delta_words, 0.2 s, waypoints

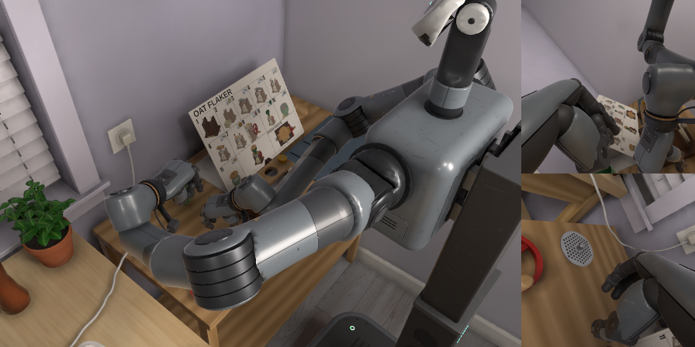R -107 980 811, 6 97 25, -97 0 23, 42, tips 17 18 123, 26 76 125, 6 76 125, -13 40 66. L -150 768 746, 26 85 46, -41 53 -74, 0, tips 23 -44 80, 24 -48 124, 6 -44 75, -13 -40 67. Base. Camera 1090, 0 69 72, 100 0 0

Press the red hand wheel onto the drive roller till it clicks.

R right 0 tipaway 0 close 1t500500500i500500500m500500500r500500500 L right 0t500499500i500501500m500501500r500501499 B500500526
